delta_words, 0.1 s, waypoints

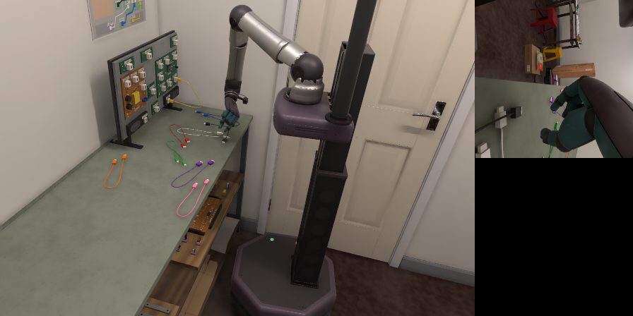R -14 742 1433, -50 77 -40, 53 -10 -84, 18, tips 14 24 125, 15 70 125, 7 44 74, -10 40 66, -22 39 60. Base. Camera 1667, 4 53 85, 100 -7 0

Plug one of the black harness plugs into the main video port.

R right 5 down 21 away 8 tipaway 3 ccw 6 tipleft 2 close 1t500500500i500500500m500500500r500500500l500500500 B500500500
